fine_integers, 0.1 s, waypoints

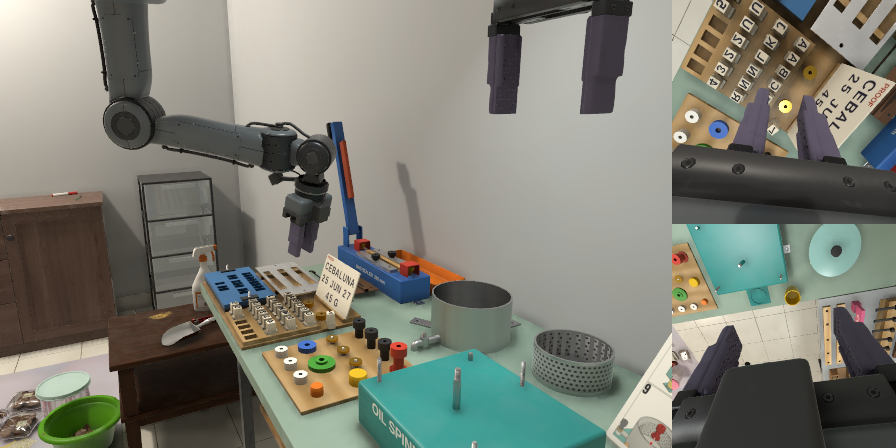R 340 -413 460, 0 0 -100, 0 -100 0, 94. L 326 193 170, -10 24 -97, 91 42 1, 30. Base. Camera -26 -740 455, 41 88 -23, 90 -43 -2
33955,-41262,45975,-31405,-8,-3,9400,32640,19276,16992,-15700,-24579,-2138,2988,0,0,0

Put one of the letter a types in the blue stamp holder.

33947,-41249,45975,-31411,-8,-3,9400,30867,22607,15348,-17353,-22341,-3347,2988,11,-39,0
